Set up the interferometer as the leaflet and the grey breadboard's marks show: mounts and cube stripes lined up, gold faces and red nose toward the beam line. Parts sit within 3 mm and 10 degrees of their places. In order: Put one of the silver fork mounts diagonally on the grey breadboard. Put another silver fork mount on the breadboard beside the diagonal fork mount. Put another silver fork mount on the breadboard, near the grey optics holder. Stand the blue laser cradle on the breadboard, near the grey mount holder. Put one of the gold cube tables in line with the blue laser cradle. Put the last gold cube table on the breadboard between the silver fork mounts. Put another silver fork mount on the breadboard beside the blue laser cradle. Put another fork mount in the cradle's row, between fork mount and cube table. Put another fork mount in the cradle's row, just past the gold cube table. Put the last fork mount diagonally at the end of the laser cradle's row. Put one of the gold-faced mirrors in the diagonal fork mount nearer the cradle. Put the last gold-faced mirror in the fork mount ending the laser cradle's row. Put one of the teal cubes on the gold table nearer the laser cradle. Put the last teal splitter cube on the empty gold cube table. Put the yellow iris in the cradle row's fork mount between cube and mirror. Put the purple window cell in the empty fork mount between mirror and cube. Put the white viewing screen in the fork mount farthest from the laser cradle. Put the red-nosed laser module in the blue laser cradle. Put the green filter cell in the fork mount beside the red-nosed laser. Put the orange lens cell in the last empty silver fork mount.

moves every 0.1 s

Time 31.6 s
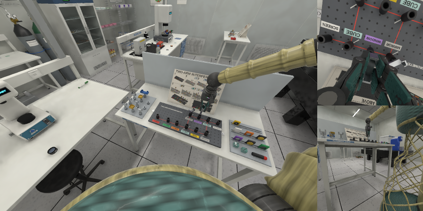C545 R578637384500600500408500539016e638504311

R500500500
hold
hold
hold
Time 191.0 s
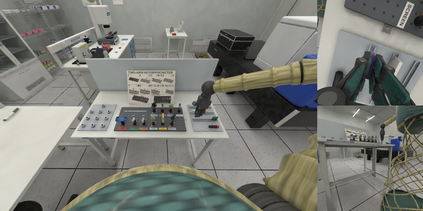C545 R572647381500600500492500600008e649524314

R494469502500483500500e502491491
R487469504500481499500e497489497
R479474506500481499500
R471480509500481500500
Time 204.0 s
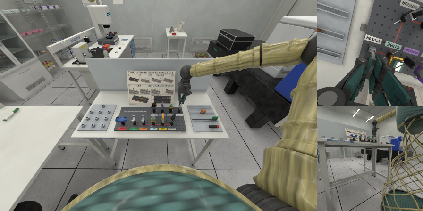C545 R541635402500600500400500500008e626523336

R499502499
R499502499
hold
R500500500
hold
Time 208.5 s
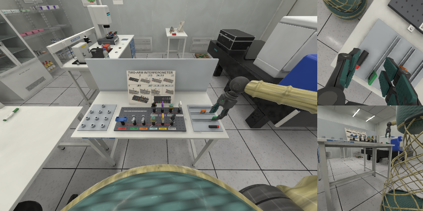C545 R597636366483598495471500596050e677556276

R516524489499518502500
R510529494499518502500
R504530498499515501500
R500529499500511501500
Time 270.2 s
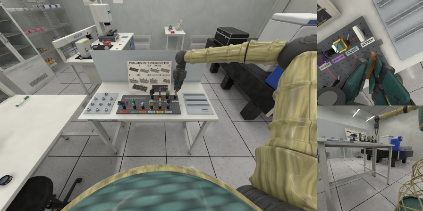C545 R532621423501600500572500430008e618530346

R448498488500483501500e472497515
R448498488500483500500e470498516
R447497488500483500500e468498516
R447497488500483500500e467498515
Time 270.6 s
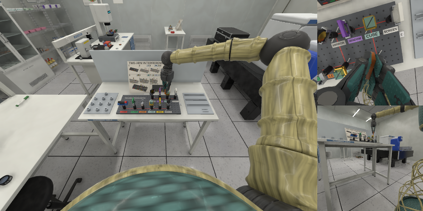C545 R512621419501600500586500448008e604529353

R447497487500483501500e466499514
R448498487500483501500e465501514
R448498488500483500500e464501513
R448497488500483500500e462500512
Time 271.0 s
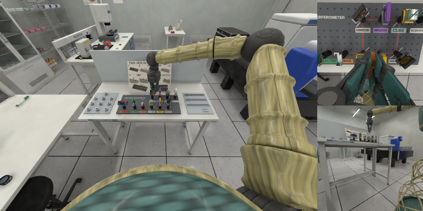C545 R487619413501600500597499475008e589529359

R448498488500483501500e462502511
R453501489500485501500e465504510
R464509491500488500500e472506508
R475517494500492500500e480510507
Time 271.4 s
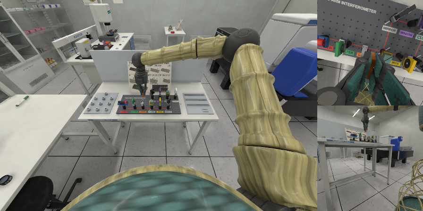C545 R467620408501600500600499497008e574530363

R487521497500496501500e489512506
R496519499e496510504
R500515500e499508503
R500511499e499506502
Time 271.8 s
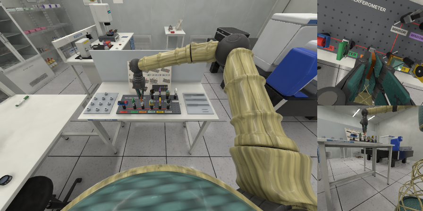C545 R463629407500600500600500501008e570534365

R500507499
R500504500
R500502500
hold
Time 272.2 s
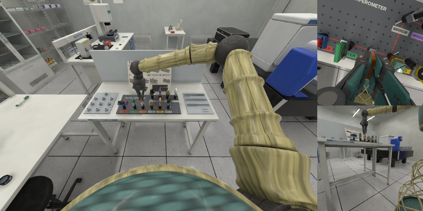C545 R463631407500600500600500501008e570535365

R499501500
R499500500
hold
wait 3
R501500500
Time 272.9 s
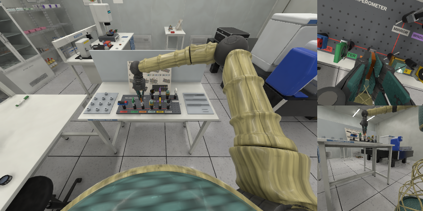C545 R463631407500600500600500501008e570535365

hold
hold
hold
R499502499
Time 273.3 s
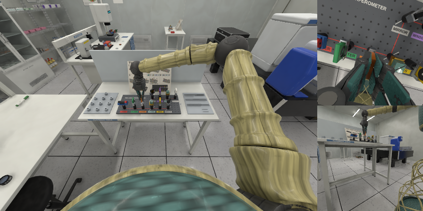C545 R464631407500600500600500501008e570535365

R500505499
R500508499
R500509499
R500509500
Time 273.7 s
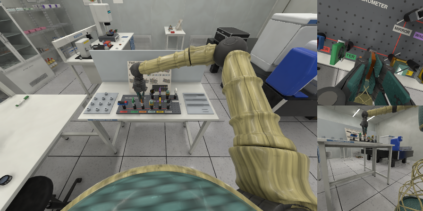C545 R464634407500600500600500501008e570536366

R500508500e500506502
R500508500e500507502
R500507499e501504501
Re499502501
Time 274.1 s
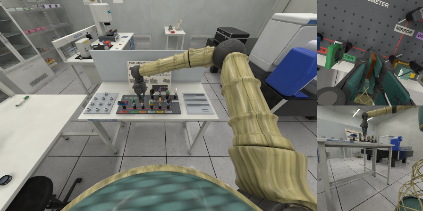C545 R464638407500600500600500501008e569539366

hold
hold
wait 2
R500501500500500500517
hold
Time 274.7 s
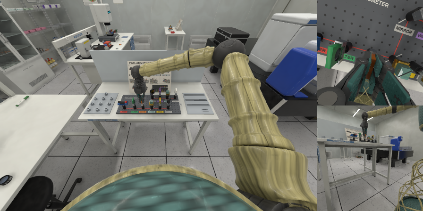C545 R464638407500600500600500501013e569539367

hold
hold
R499496500
R499491500
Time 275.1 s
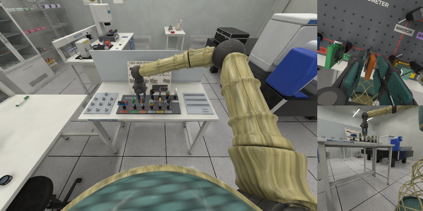C545 R464638407500600500600500501025e569539366

R500481500
R500469499e504486495
R500458498500500500540e506482493
R500451497500500500540e506479492
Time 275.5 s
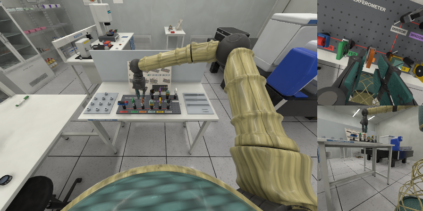C545 R464625407500600500600500501027e571532364

R501452491500500500540e507476490
R502458481500500500540e509476489
R504469468500500499540e512478489
R505482456499500499533e514481489
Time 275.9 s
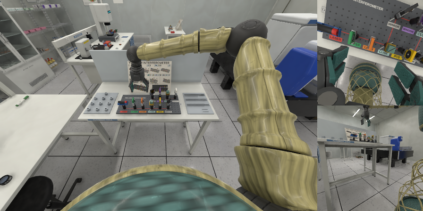C545 R465607399500600501600500501102e575522360

R505493452499500500500e514485490
R504498456e512489492
R503500465e508493495
R502501476e505496497
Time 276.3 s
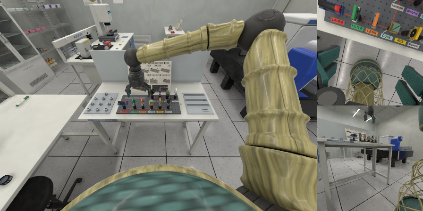C545 R467605381500600501600500501112e581517356

R501501487
hold
hold
hold
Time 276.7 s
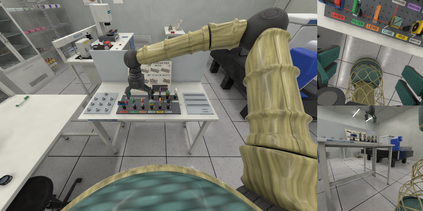C545 R467606377500600500600500501112e581516355

R500500499
hold
hold
hold
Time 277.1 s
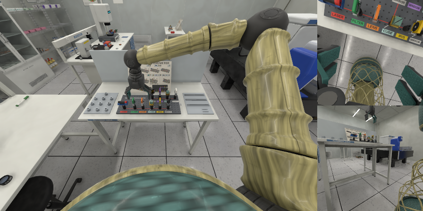C545 R467606377500600500600500501112e581516355

hold
hold
R500500500
hold
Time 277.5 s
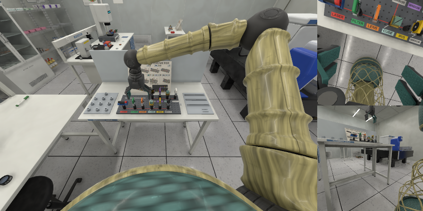C545 R467606377500600500600500501112e581516355

hold
hold
hold
hold
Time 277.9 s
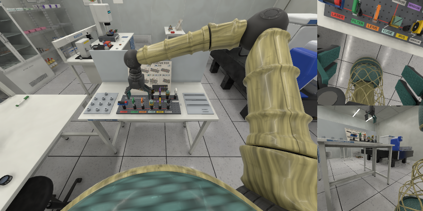C545 R467606377500600500600500501112e581516355

done
